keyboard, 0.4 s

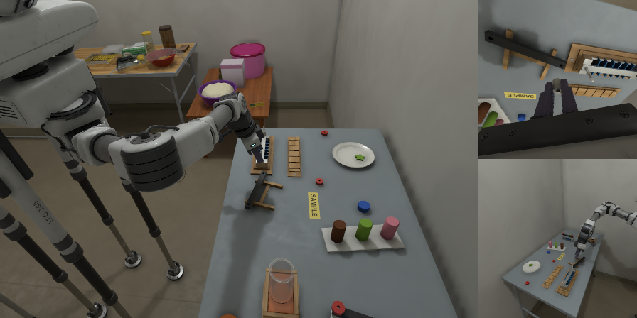R 13 617 721, 29 95 8, -27 1 96, 13. Base. Camera 736, -6 65 76, 100 9 0

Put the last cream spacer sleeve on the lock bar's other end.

> d8 r1 w60 q5 x13
